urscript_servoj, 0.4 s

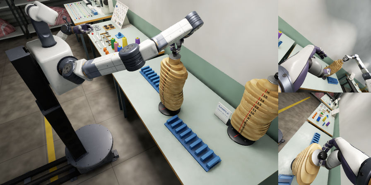R joints -56 129 63 42 141 -96 -73, 588 -458 498, 0 1 -100, 38 93 1, 36, tips 15 21 124, 24 72 125, 6 72 125, -10 40 66, -21 39 60. L joints -14 48 36 130 123 -50 42, 397 253 475, 0 -100 1, -100 0 -8, 44, tips 15 -17 125, 23 -76 126, 6 -77 125, -10 -40 66, -21 -39 59. Torso joints 686. Base. Camera -110 -998 998, 44 58 -69, 76 -65 -6
servoj([-0.9819, 2.2466, 1.0971, 0.7382, 2.4584, -1.6760, -1.2736]) # right
rq_move(161) # right
set_thumb([0.015, 0.021, 0.124]) # right
set_index([0.024, 0.072, 0.125]) # right
set_middle([0.006, 0.072, 0.125]) # right
set_ring([-0.010, 0.040, 0.066]) # right
set_little([-0.021, 0.039, 0.060]) # right
servoj([-0.2528, 0.8402, 0.6311, 2.2651, 2.1452, -0.8696, 0.7416]) # left
rq_move(137) # left
set_thumb([0.015, -0.017, 0.125]) # left
set_index([0.023, -0.076, 0.126]) # left
set_middle([0.006, -0.077, 0.125]) # left
set_ring([-0.010, -0.040, 0.066]) # left
set_little([-0.021, -0.039, 0.059]) # left
set_torso([0.686])
set_base([0.000, 0.000, 0.0000])

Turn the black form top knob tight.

servoj([-0.9810, 2.2491, 1.0953, 0.7353, 2.4563, -1.6788, -1.2726]) # right
rq_move(160) # right
set_thumb([0.015, 0.022, 0.124]) # right
set_thumb([0.014, -0.017, 0.125]) # left
set_base([0.000, 0.000, -0.0002])
